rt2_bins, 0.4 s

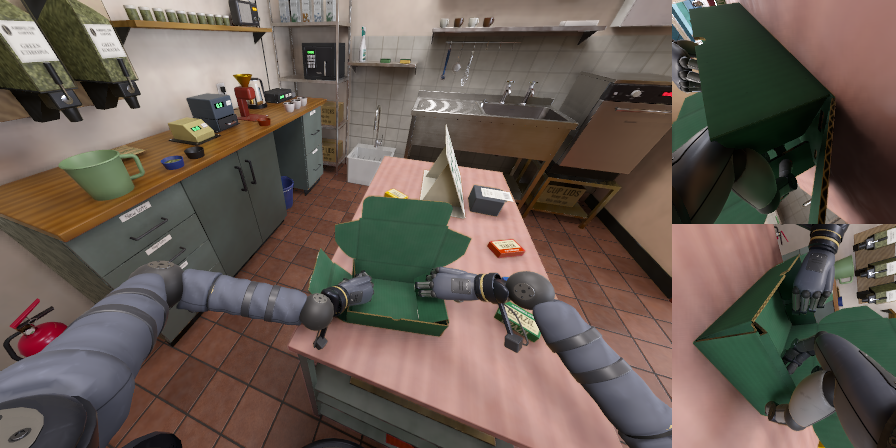R 543 -162 57, 53 14 -84, -12 99 9, 44, tips 15 17 125, 24 76 125, 7 77 125, -10 40 66, -21 39 59. L 545 53 42, 88 21 -43, -16 98 13, 0, tips 19 -36 107, 19 -49 107, 7 -45 62, -10 -43 56, -22 -42 51. Base. Camera 131 19 598, 75 17 -64, 23 -97 0

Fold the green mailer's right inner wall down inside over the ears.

0 130 126 122 135 129 143 161 128 133 128 127 128 128 128 122 127 128 128 128 128 128 128 128 128 128 128 128 128 255 128 128 128 128 128 128 128 128 128 128 128 128 128 128 128 128 128 128
